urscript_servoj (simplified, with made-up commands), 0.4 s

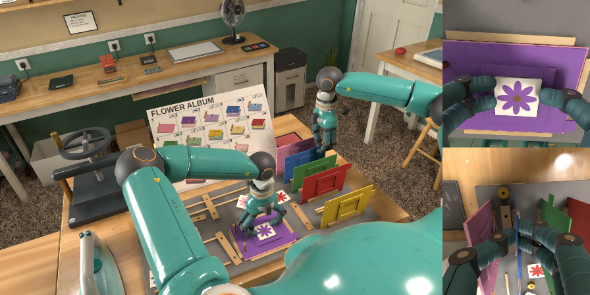R joints 90 67 -65 88 -85 94 42, 524 -276 1009, 1 1 -100, -100 1 -1, 0, tips 0 -6 145, 12 7 146, -12 7 146. L joints 111 37 -98 107 -82 67 -1, 383 8 906, 0 1 -100, -1 -100 -1, 43, tips 0 32 130, 12 -28 131, -12 -28 131. Torso joints 471. Base. Camera -157 262 1638, 78 -23 -59, -35 -93 -10
right: servoj([1.5623, 1.1649, -1.1334, 1.5347, -1.4851, 1.6462, 0.7306])
right: rq_move(255)
right: set_thumb([0.000, -0.006, 0.145])
right: set_index([0.012, 0.007, 0.146])
right: set_middle([-0.012, 0.007, 0.146])
left: servoj([1.9365, 0.6420, -1.7080, 1.8738, -1.4337, 1.1641, -0.0144])
left: rq_move(168)
left: set_thumb([0.000, 0.032, 0.130])
left: set_index([0.012, -0.028, 0.131])
left: set_middle([-0.012, -0.028, 0.131])
set_torso([0.471])
set_base([0.000, 0.000, 0.0000])

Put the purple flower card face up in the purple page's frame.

right: set_thumb([0.000, 0.016, 0.131])
right: set_index([0.012, -0.009, 0.138])
right: set_middle([-0.012, -0.011, 0.137])
left: rq_move(150)
left: set_thumb([0.000, 0.036, 0.131])
left: set_index([0.012, -0.034, 0.133])
left: set_middle([-0.012, -0.034, 0.133])
set_base([0.000, 0.000, -0.0001])
